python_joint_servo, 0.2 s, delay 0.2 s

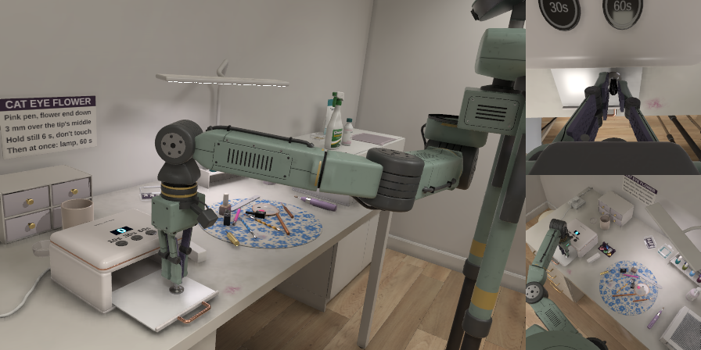R joints -82 94 87 66 -92 -95 27, 647 482 56, 0 0 -100, -20 -98 0, 13. Torso joints 579. Base. Camera 233 1060 458, 39 -88 -28, -90 -43 9
arm.servo_j([-1.427, 1.636, 1.515, 1.144, -1.610, -1.651, 0.475])
arm.gripper.move(0.013)
torso.move(0.579)
base.move(0.000, 0.000, 0.000)

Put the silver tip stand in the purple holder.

arm.servo_j([-1.425, 1.645, 1.506, 1.141, -1.614, -1.663, 0.478])
arm.gripper.move(0.010)
